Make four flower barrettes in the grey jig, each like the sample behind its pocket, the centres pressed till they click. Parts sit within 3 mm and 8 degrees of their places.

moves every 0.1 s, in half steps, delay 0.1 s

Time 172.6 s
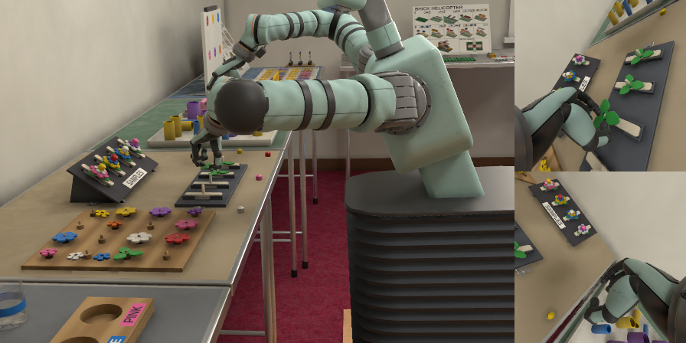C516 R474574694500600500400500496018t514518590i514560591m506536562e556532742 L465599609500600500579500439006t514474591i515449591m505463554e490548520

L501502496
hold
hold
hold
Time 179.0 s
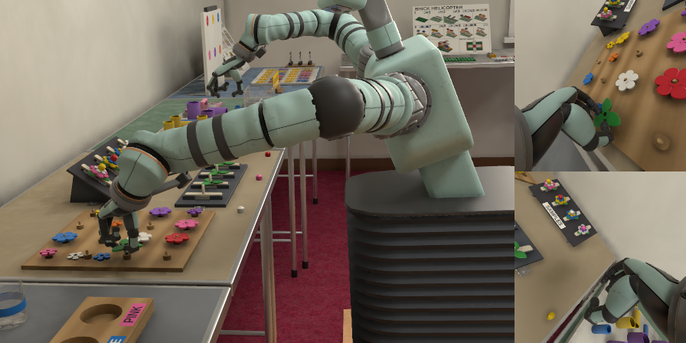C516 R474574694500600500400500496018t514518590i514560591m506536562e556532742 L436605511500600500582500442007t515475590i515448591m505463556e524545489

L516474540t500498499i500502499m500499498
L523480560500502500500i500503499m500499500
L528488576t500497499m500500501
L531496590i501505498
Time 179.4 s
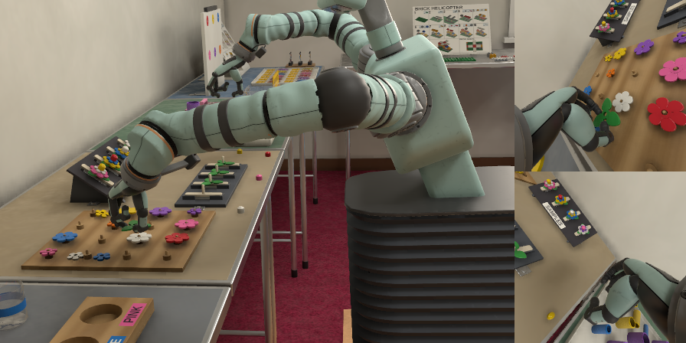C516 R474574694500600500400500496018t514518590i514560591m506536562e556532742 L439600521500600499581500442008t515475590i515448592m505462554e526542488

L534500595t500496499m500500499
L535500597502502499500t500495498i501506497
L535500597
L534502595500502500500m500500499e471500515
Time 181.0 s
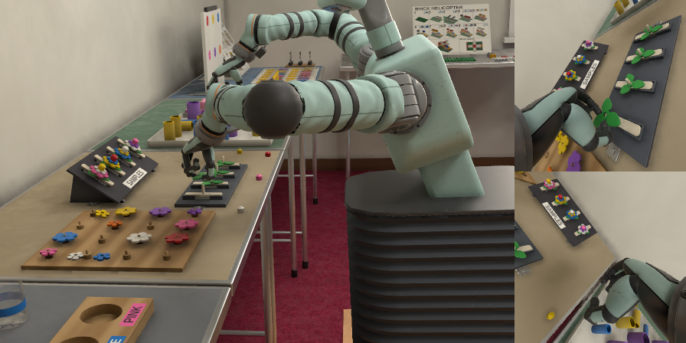C516 R474574694500600500400500496018t514518590i514560591m506536562e556532742 L462599589500600500579500439007t515475590i515448591m505462553e503547504

L501506498502494501500
L501512498502486501500
L501516498502484501500
L501516498502486501500
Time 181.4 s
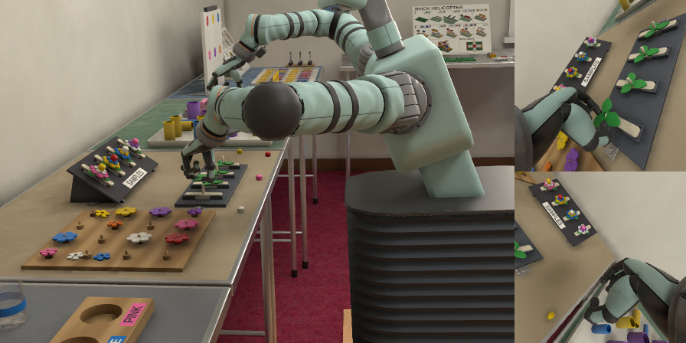C516 R474574694500600500400500496018t514518590i514560591m506536562e556532742 L462601589500600501583501445007t515475590i515448591m505462553e503548504

L501516498501492502500
L502516499t501496499i501504498
L502518499500500500500t500499500i500502500
L502520499t500501500i500499500e494502507
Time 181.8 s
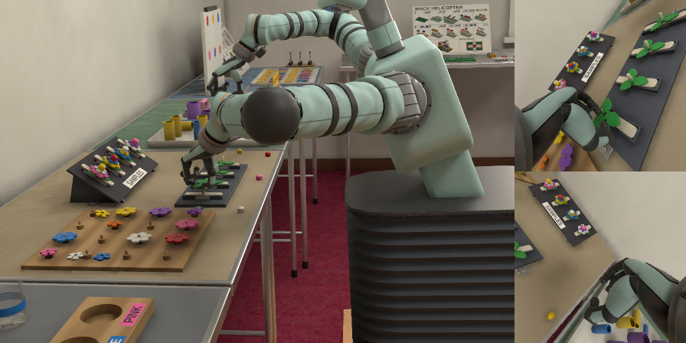C516 R474574694500600500400500496018t514518590i514560591m506536562e556532742 L462604589499600502586502449007t515475590i515448591m505462553e502550504

L502516501t500501500i500499500
L502510501t500502500i500498499
L502506499t500503500i500498499
Lt499505500i499496500
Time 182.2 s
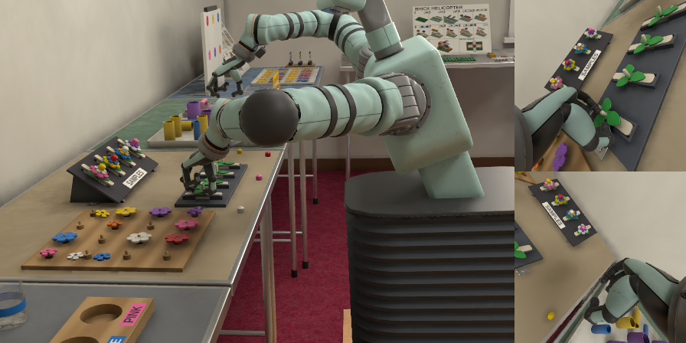C516 R473574694500600500400500496018t514518590i514560591m506536562e556533742 L462607589499600502586502449010t515477591i515446591m505462553e501550505

Li499496500m500500501
Lt499501500m500501504
L500500500t500499500m500502506
L502494501m500501506
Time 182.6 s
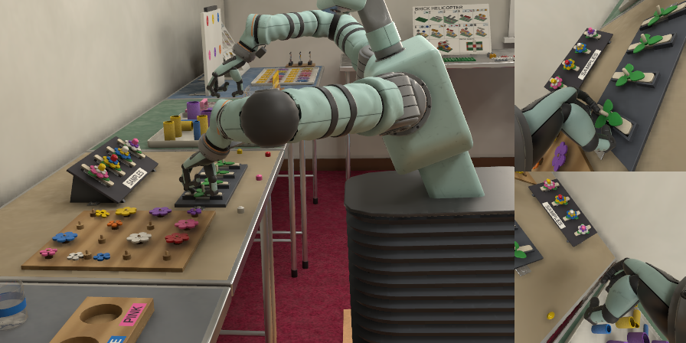C516 R474574694500600500400500496018t514518590i514560591m506536562e556533742 L462607589499600502586502449016t514481590i514442591m505463555e501551504

L502486501m500500505
L502478501
L501474496500498500500t500503500i500497500
L497480487500490500500t499508500i499491500m500500501
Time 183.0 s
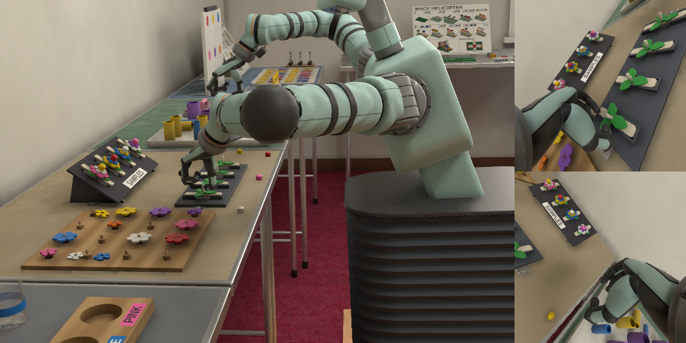C516 R474574694500600500400500496018t514518590i514560591m506536562e556533742 L462603589499600502586502449015t514480590i514442591m505464561e502549504

L493488473500482500500t499509500i499490500
L486494454500470500500t499507500
L480498438500460500500
L475502427499452498500
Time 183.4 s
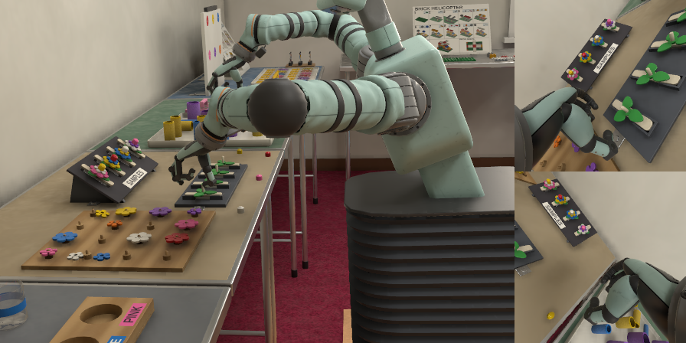C516 R474574694500600500400500496018t514518590i514560591m506536562e556533742 L459601581499600502594502465029t513489591i513432591m505464562e505546502

L473502420499446498500
L471500417498444499500
L471502417498444499500
L471502417498444499500
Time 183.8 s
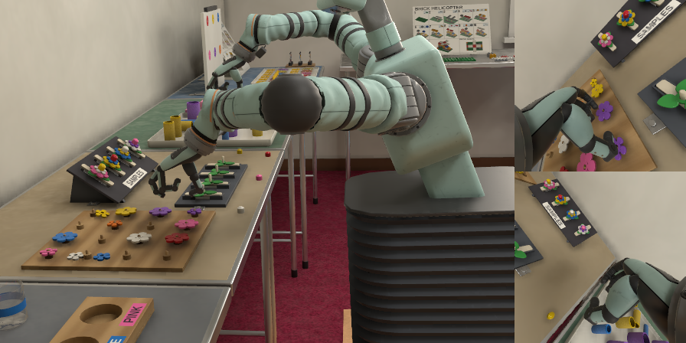C516 R474574694500600500400500496018t514518590i514560591m506536562e556533742 L453601563500600502600500506030t513490591i513431591m505464562e510544498

L471502417498444499500
L471500417498444499500
L471500417498444499500e497492503
L473502424498450499500e492492508
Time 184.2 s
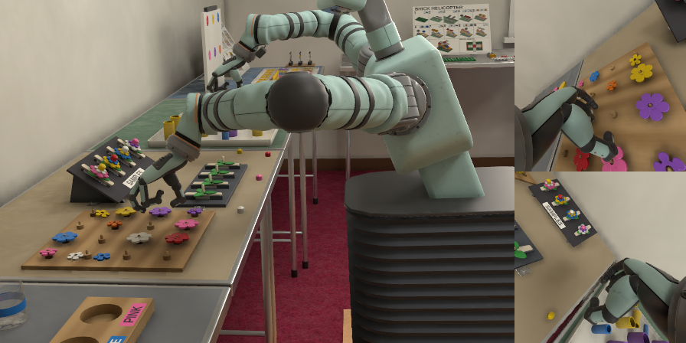C516 R474574694500600500400500496018t514518590i514560591m506536562e556533742 L446601545500600501588499547030t513490591i513431591m505464562e512543496

L477502433496456499500
L483502450498466499500
L488500468498476501500
L496500484498488501500
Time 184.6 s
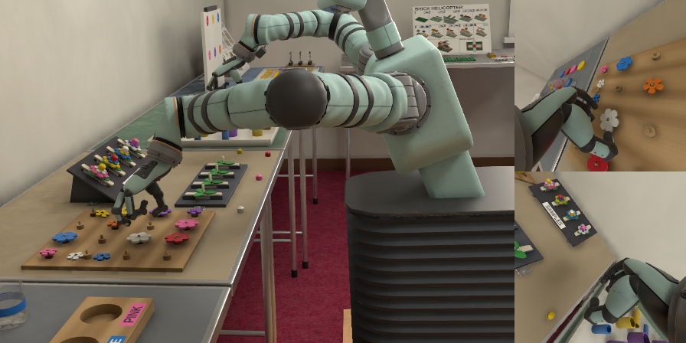C516 R473574694500600500400500496018t514518590i514560591m506536562e556532742 L441601532501600501570499571030t513490591i513431591m505464562e512542497

hold
hold
hold
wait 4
L501520498
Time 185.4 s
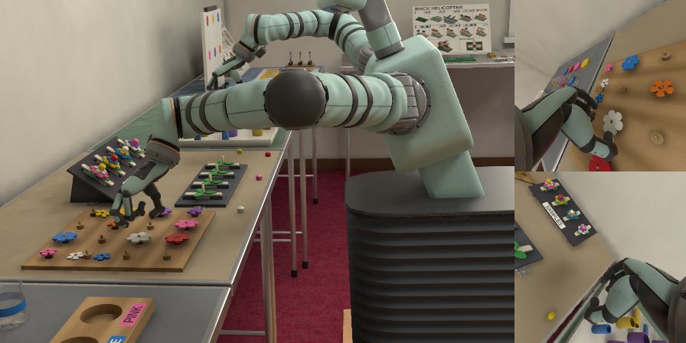C516 R474574694500600500400500496018t514518590i514560591m506536562e556532742 L441601531500600500568500573030t513490591i513431591m505464562e511542497

L499536498500498500500
L499538498
L501534498t500498500i500503500
L501520498t500495500i500505500
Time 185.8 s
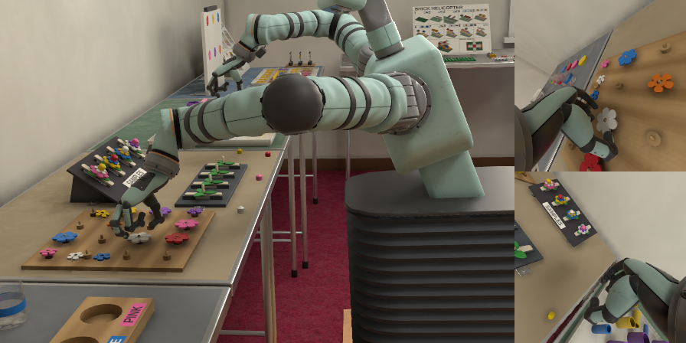C516 R473574694500600500400500496018t514518590i514560591m506536562e556532742 L440606530500600500567500574030t513490591i513431591m505464562e510545498

L501506498
Lt501495500i501505500
Li501505500
Li501505500
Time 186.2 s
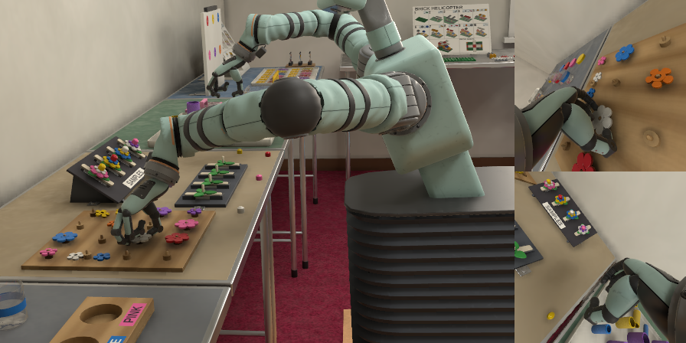C516 R474574694500600500400500496018t514518590i514560591m506536562e556532742 L440609530500600500567500574023t513485591i513436591m505464562e510546498

Lt500502500i500501500
Lt499499499i500502499m500500499
Lt499496498i500504498m500500497
Lt500495499
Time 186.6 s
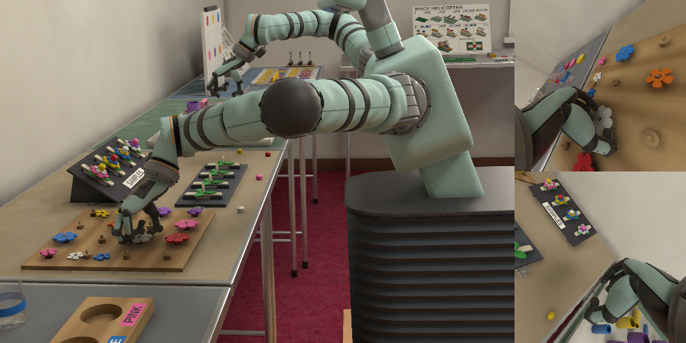C516 R474574694500600500400500496018t514518590i514560591m506536562e556532742 L440609530500600500567500574021t513485591i514439591m505464561e510546498

Lt501494499i501507498m500500497
L502490501i501507499m500500497
L503478503500502500500t501494499
L506470514500506500500m500500497
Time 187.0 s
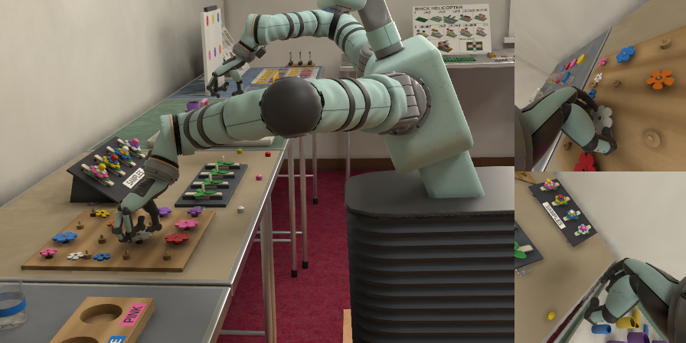C516 R473574694500600500400500496018t514518590i514560591m506536562e556532742 L440607530500600500568500574019t514484590i514440591m505464557e510545498

L510468532500512500500
L515472556500520500500
L522478577500526500500m500499498
L527488590500532500500
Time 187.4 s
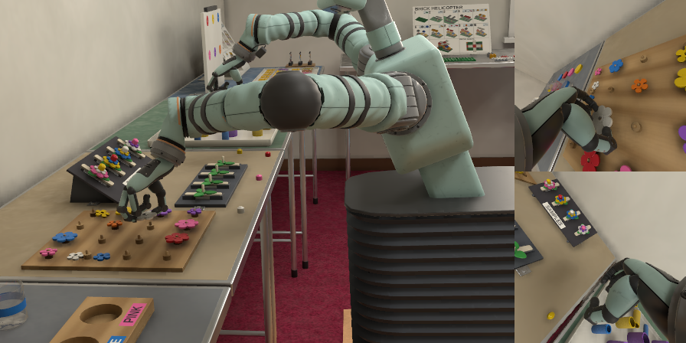C516 R474574694500600500400500496018t514518590i514560591m506536562e556532742 L442601540500600500576500565019t514483591i514440592m505464555e510543498

L526494599500536500500
L527498603500536500500
L529500604501536498500e463498537
L530502602502538499500
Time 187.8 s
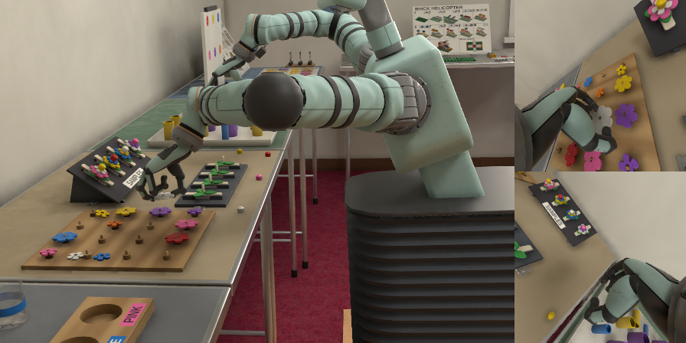C516 R474574694500600500400500496018t514518590i514560591m506536562e556532742 L448599562500600499591501542020t514483591i514440592m505463554e503544504

L530500602502538501500
L529502604502538501500
L527502603502536501500
L528502601501536498500
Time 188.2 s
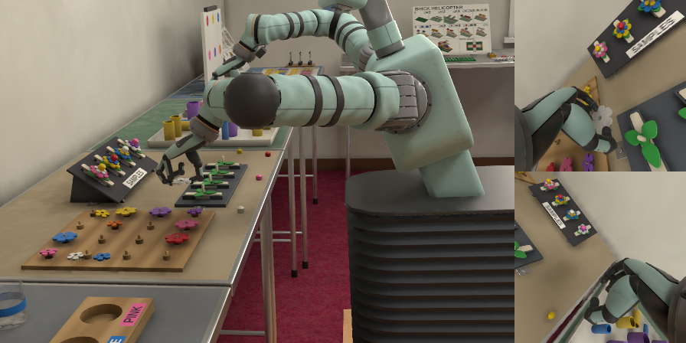C516 R474574694500600500400500496018t514518590i514560591m506536562e556532742 L454599585500600499599500514020t514483591i514440592m505463554e495545514

L530500602501538498500
L530500602502538501500
L530500602502536501500
L530502602502536501500
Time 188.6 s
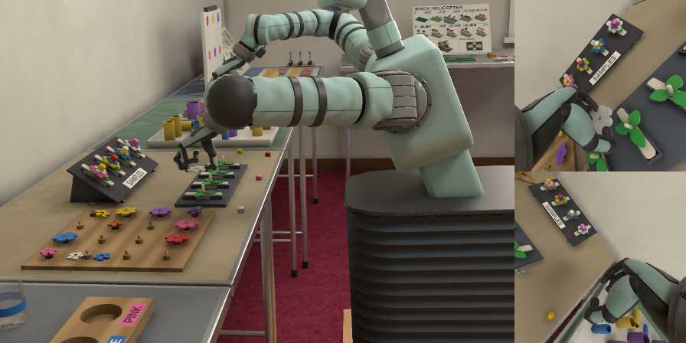C516 R474574694500600500400500496018t514518590i514560591m506536562e556532742 L461599608500600499599500486020t514483591i514440592m505463554e487548528

L528502599502538501500
L528502599502538501500
L528500599502536501500
L526500592502534499500
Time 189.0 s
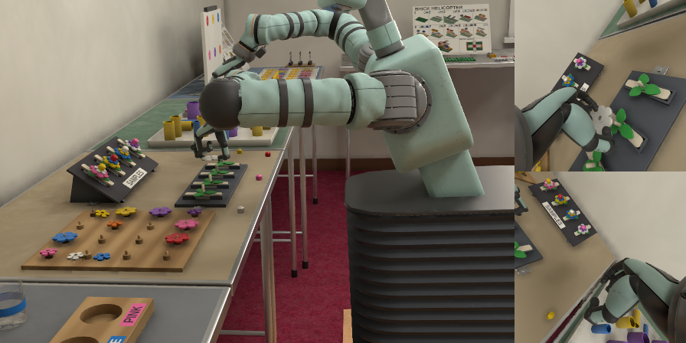C516 R474574694500600500400500496018t514518590i514560591m506536562e556532742 L467599631500600499591499458020t514483591i514440592m505463554e482551545

L523502581502530499500
L516502561504522501500
L510500538504516501500
L506500516502508501500
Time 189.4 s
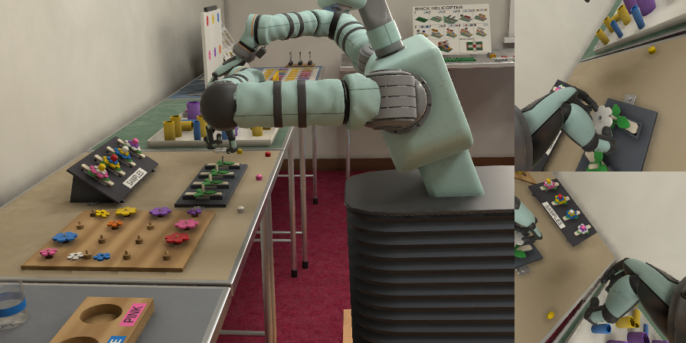C516 R474574694500600500400500496018t514518590i514560591m506536562e556532742 L471599648500600499581499441020t514483591i514440592m505463554e481555559

hold
L501500498
hold
L501502498
hold
L501502496
hold
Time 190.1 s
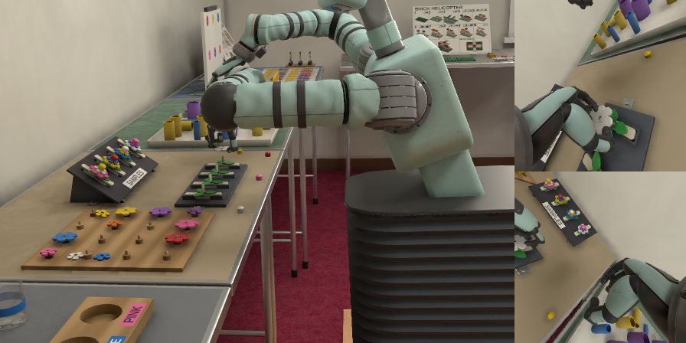C516 R474574694500600500400500496018t514518590i514560591m506536562e556532742 L471599649500600500579500439020t514483591i514440592m505463554e481555560

hold
hold
L501512496504500499500t499495499m500499499
L501522496507502498500
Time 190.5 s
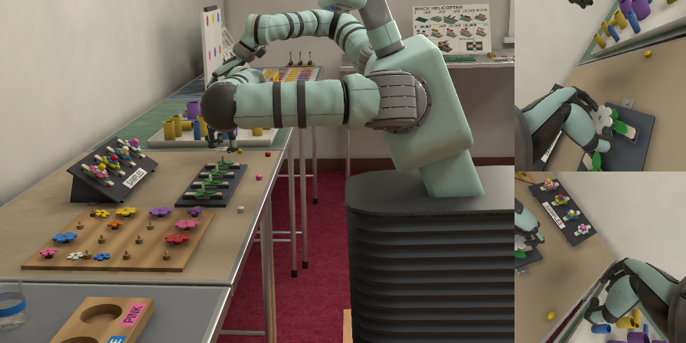C516 R474574694500600500400500496018t514518590i514560591m506536562e556532742 L471600649500600500579500439020t514483591i514440592m505463553e481555560

L503522497504502499500
L502518499502500501500t500496499i501505498
L502518499t500499500i500502500
L502518499t500501500i500499500
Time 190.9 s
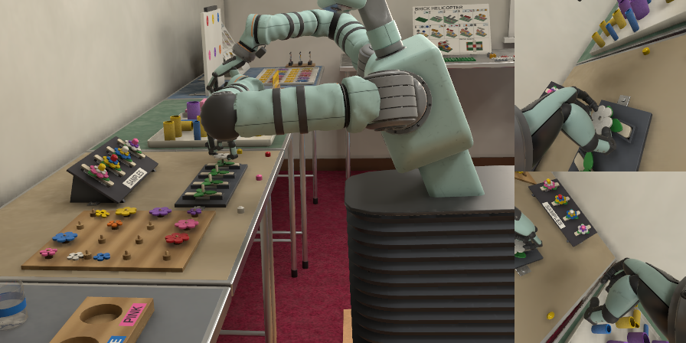C516 R474574694500600500400500496018t514518590i514560591m506536562e556532742 L471604649501600503579501439020t513483591i514439592m505462553e481560558

L502514499t500502500i500499500
L501510498t500502500i500499500
Lt500503500i500498500
Lt499504500i499496500
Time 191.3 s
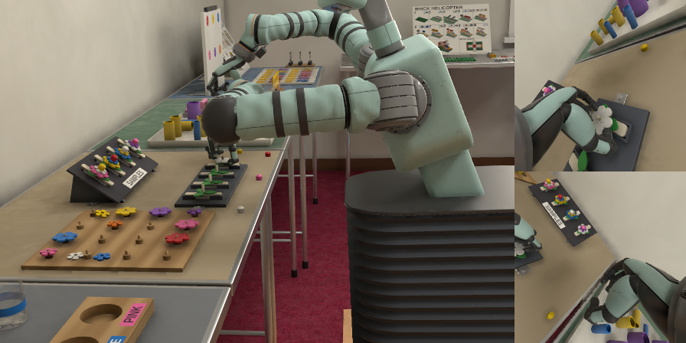C516 R474574694500600500400500496018t514518590i514560591m506536562e556532742 L471606649501600503579501439023t513485591i514438592m505462553e481561558

Lt499504500i499495500
Lt499504500
Lt500501500m500501503
Lt501499500m500500505
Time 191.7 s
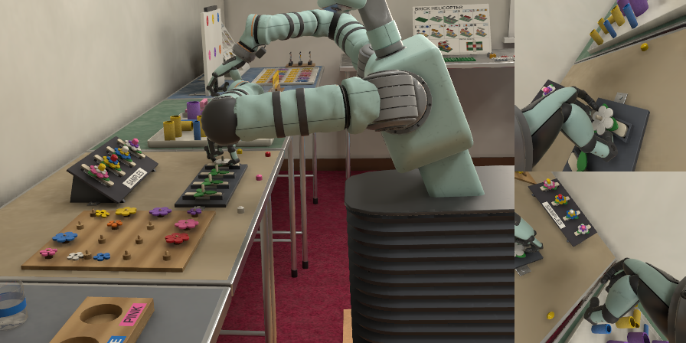C516 R473574694500600500400500496018t514518590i514560591m506536562e556532742 L471607649501600503579501439030t512490591i513433592m505462553e481562558

L503494497m500500505
L502486499i500501500m500500505
L502480499t500499500m500501504
L501474496t500501500i500498500m500501504
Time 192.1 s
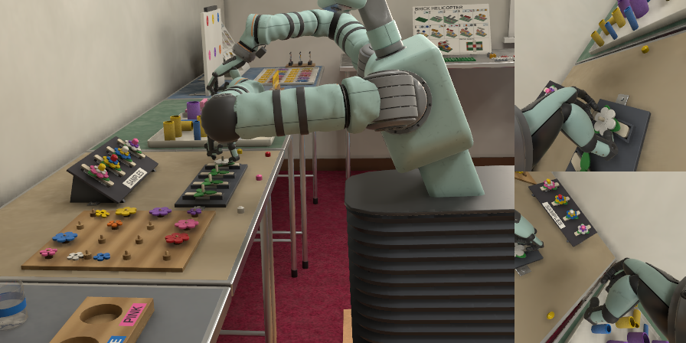C516 R474574694500600500400500496018t514518590i514560591m506536562e556532742 L471605649501600503579501439028t513489591i513433592m505462559e481561558

L492474483500498500500
L482478466500496500500
L472486444500494500500
L461494425500490500500
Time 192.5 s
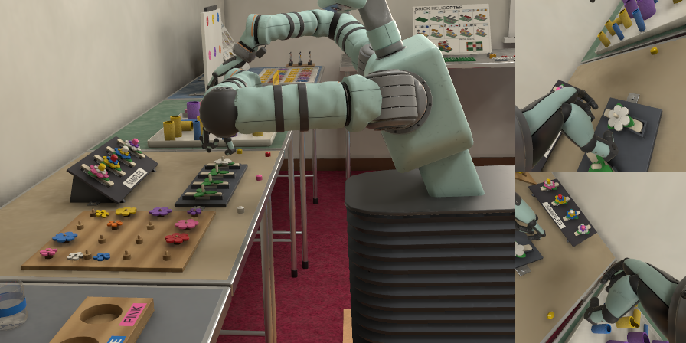C516 R474574694500600500400500496018t514518590i514560591m506536562e556532742 L468599644501600503580501440030t513489591i513431592m505463562e481557555

L451498409498488499500
L446500404498488499500
L446502402498488499500
L445502400498488499500
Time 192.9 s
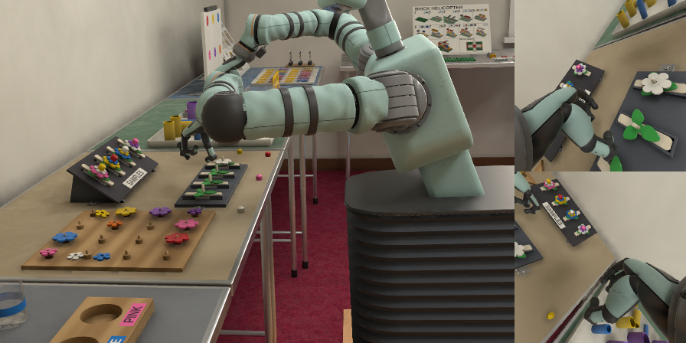C516 R474574694500600500400500496018t514518590i514560591m506536562e556532742 L457599624501600503585501448030t513490591i513431592m505463562e483556538

L445500400499486502500
L445502400499486502500
L445502400498488499500e528488444
L445502400498488499500
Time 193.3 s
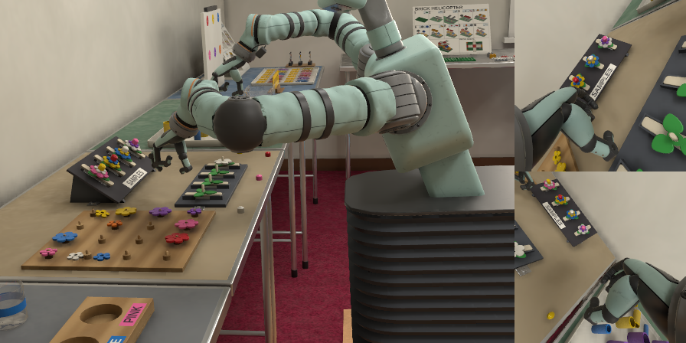C516 R474574694500600500400500496018t514518590i514560591m506536562e556532742 L444599602500600503590501456030t513490591i513431592m505463562e490556521

L444500401498486501500
L444500401498486501500
L447502400498488499500
L447500400499488502500
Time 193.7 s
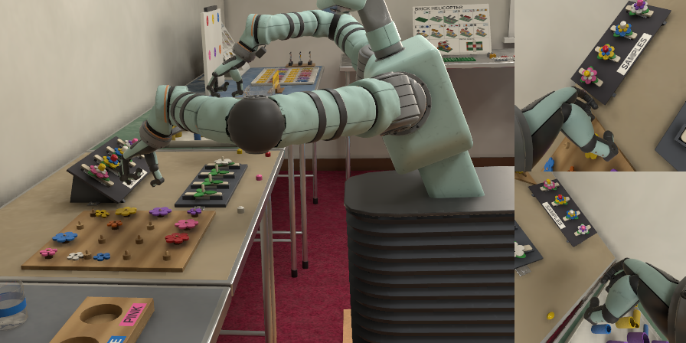C516 R474574694500600500400500496018t514518590i514560591m506536562e556532742 L431599579501600501594500465030t513490591i513431592m505463562e496554510

L444500401499486502500
L444502401498486499500
L446504402498488501500
L446504402498488501500
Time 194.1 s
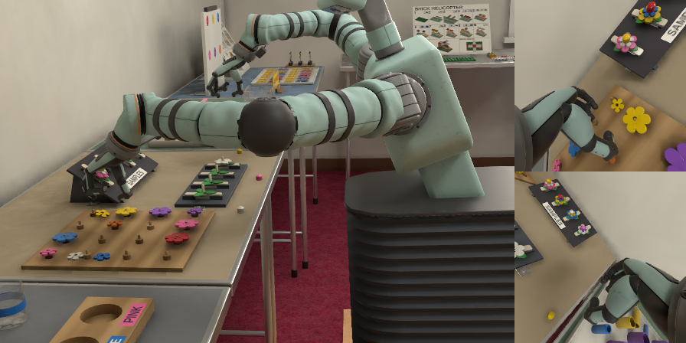C516 R474574694500600500400500496018t514518590i514560591m506536562e556532742 L419599557501600501597499475030t513490591i513431592m505463562e500554506

L451506409498488501500
L457506422499488502500
L469508441499492502500
L479508463498496501500
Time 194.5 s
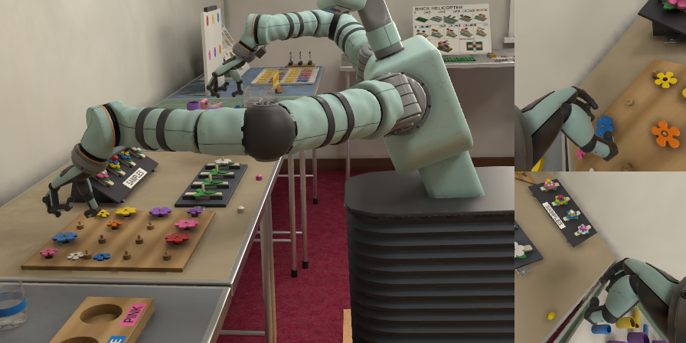C516 R473574694500600500400500496018t514518590i514560591m506536562e556532742 L408600538501600501599500483030t513490591i513431592m505463562e500556506

L491506481498496501500
L499502496e493494509
hold
hold
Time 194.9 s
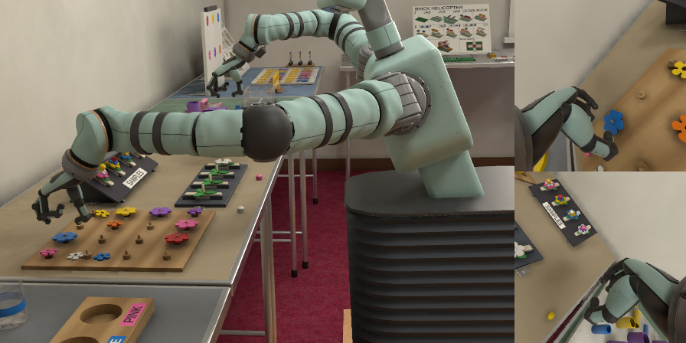C516 R473573694500600500400500496018t514518590i514560591m506536562e556532742 L406601534500600500599500485030t513490591i513431592m505463562e499556507

hold
hold
L501500502
L503498503
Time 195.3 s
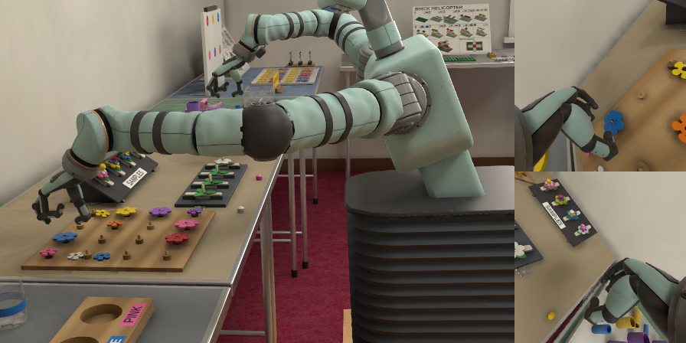C516 R473574694500600500400500496018t514518590i514560591m506536562e556532742 L406601534500600500599500485030t513490591i513431592m505463562e499556507

hold
hold
hold
L499520502
L499536502
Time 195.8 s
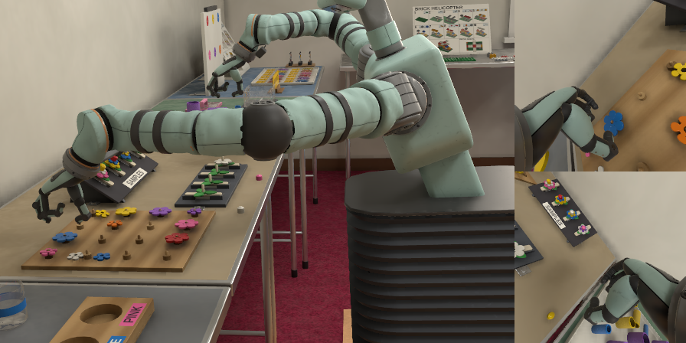C516 R474574694500600500400500496018t514518590i514560591m506536562e556532742 L406600535500600500599500485030t513490591i513431592m505463562e499556507

L499538502500498500500
L502534501t500497500i500503500
L502520501t500494500i500505500
L500506500
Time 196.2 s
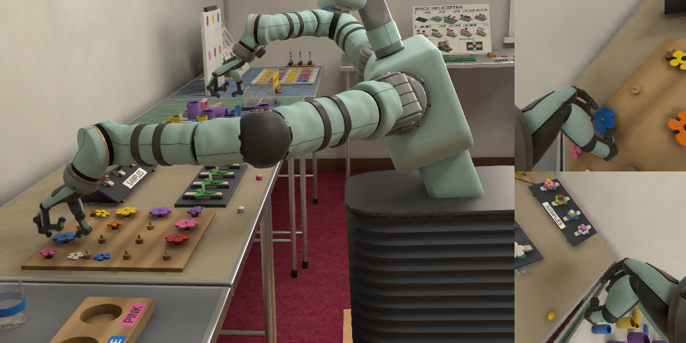C516 R473574694500600500400500496018t514518590i514560591m506536562e556532742 L405608535500600500599500486029t513489591i513432592m505463562e498559508

Li501505500
Lt500501500i501505500
Lt500503500i501505500
L502502501t500501499i500501499
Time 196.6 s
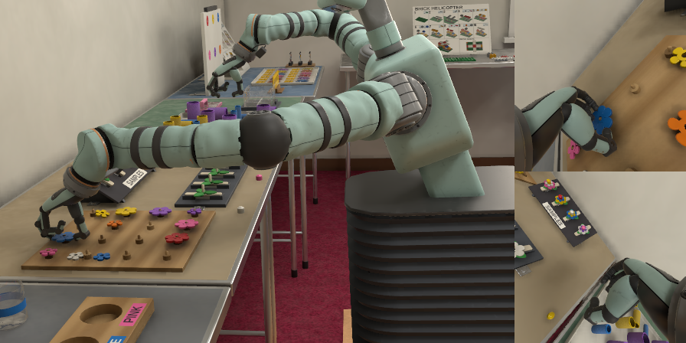C516 R474574694500600500400500496018t514518590i514560591m506536562e556532742 L405609535500600500599500485022t513485591i514438592m505463562e498560508

Lt500497499i500501499m500500499
Li500501499m500500497
Lt500496499i500503499
L502498499m500500497
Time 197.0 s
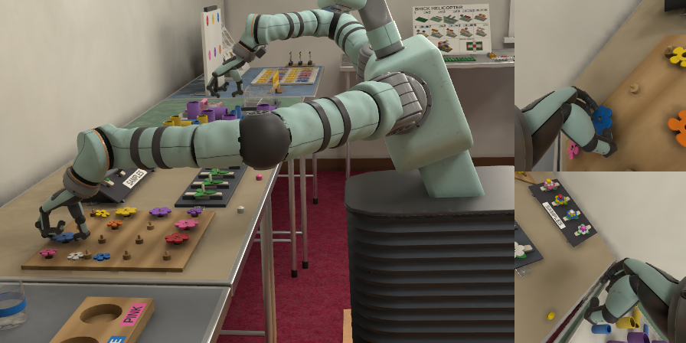C516 R474574694500600500400500496018t514518590i514560591m506536562e556532742 L405609535500600500599500485021t513485590i514439591m505463561e498560508

L502490501t501497499i501504499m500500497
L503478503
L511468513500502500500i501505499m500500497
L522462527500504500500
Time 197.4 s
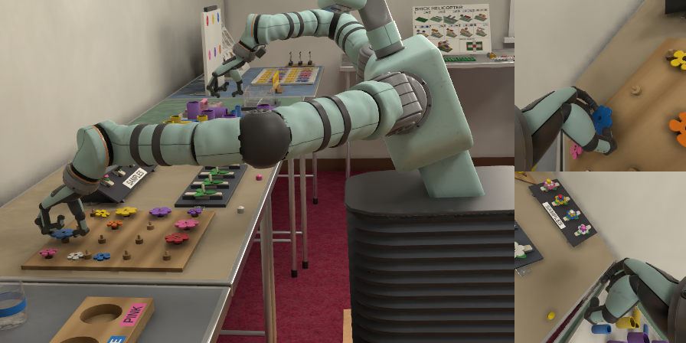C516 R474574694500600500400500496018t514518590i514560591m506536562e556532742 L405607535500600500599500486020t514484590i514439591m505463557e498559508

L533464545500508500500t499497500m500500498
L543472562500510500500i500506499m500499498
L550480572500510500500t499496499
L555488580501512498500t500495499i501507498m500499498
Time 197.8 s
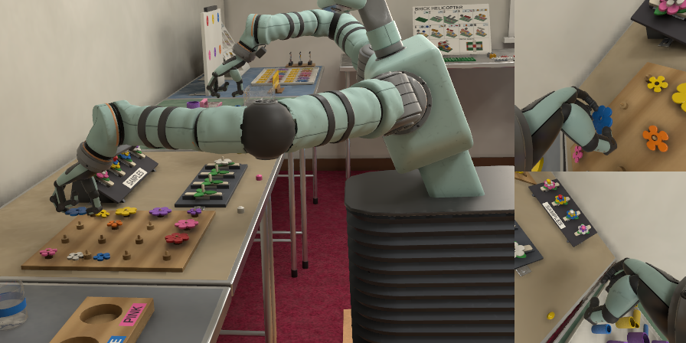C516 R474574694500600500400500496018t514518590i514560591m506536562e556532742 L411599545500600499598500480020t514484591i514439591m505463555e500555506

L558494583502514499500
L558500583502514499500
L558502583500514500500e491492510
L558502583500514500500
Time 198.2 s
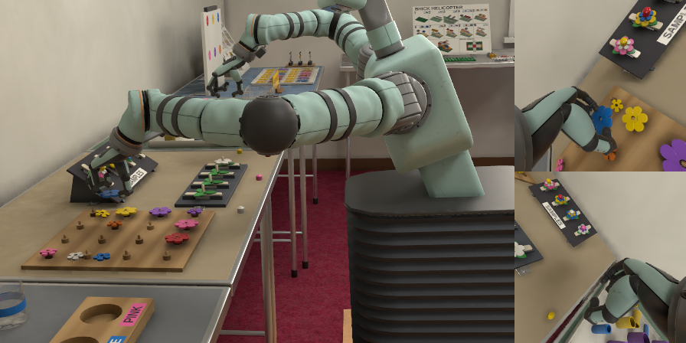C516 R474574694500600500400500496018t514518590i514560591m506536562e556532742 L423597562500600500596500471020t513483591i514440592m505462553e501553505

L558500583501512498500
L558500583501512498500
L558502583502514499500
L558500583502514499500
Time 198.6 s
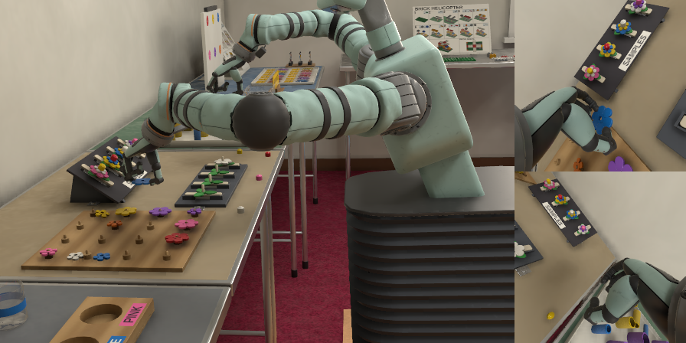C516 R474574694500600500400500496018t514518590i514560591m506536562e556532742 L436597581499600499593500462020t513483591i514440592m505462553e498552509

L557500580501512498500
L557502580500512500500
L557502580500514500500
L556500582500514500500
